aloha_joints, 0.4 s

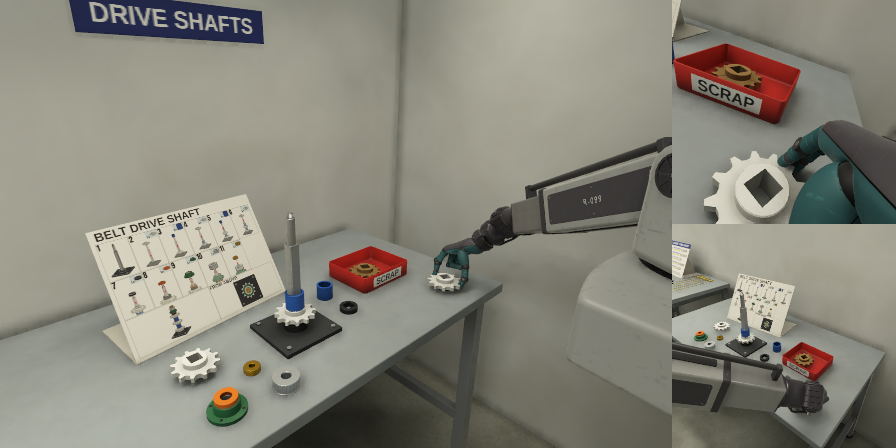R joints 29 65 117 47 -51 -52, 629 -166 23, -3 36 -93, 100 7 0, 74, tips 15 0 122, 24 85 123, 7 92 123, -9 31 78, -18 32 70. Torso joints 693. Base. Camera -82 680 560, 79 -51 -33, -55 -84 -1
[0.501, 1.141, 0.117, 0.819, -0.897, -0.899, 0.79, 0.015, 0.000, 0.122, 0.024, 0.085, 0.123, 0.007, 0.092, 0.123, -0.009, 0.031, 0.078, -0.018, 0.032, 0.070, 0.693, 0.000, 0.000, 0.000]

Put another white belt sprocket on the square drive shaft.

[0.490, 1.195, 0.101, 0.788, -0.927, -0.841, 0.60, 0.016, 0.028, 0.120, 0.023, 0.070, 0.122, 0.006, 0.080, 0.122, -0.009, 0.030, 0.071, -0.016, 0.031, 0.063, 0.693, 0.000, 0.000, 0.000]
